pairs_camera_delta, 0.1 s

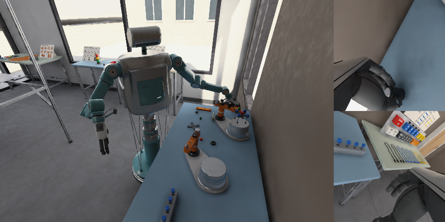R -315 189 849, 3 85 52, 26 50 -83, 59, tips 15 10 124, 21 84 125, 4 84 126. L 644 -17 1558, 15 70 70, -88 -23 42, 23, tips 16 -28 125, 21 -66 125, 4 -66 125. Base. Camera 852, -3 -85 -53

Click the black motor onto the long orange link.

R: grip=+1 thumb thumb_x=+0 thumb_y=-1 thumb_z=+0 index index_x=+0 index_y=+0 index_z=+0 middle middle_x=+0 middle_y=+0 middle_z=+0 | L: position x=+0 y=+0 z=+0 grip=-16 thumb thumb_x=+0 thumb_y=-2 thumb_z=+0 index index_x=+0 index_y=+3 index_z=+0 middle middle_x=+0 middle_y=+4 middle_z=+0 | base forward=+0 left=+0 turn_left=+0.0
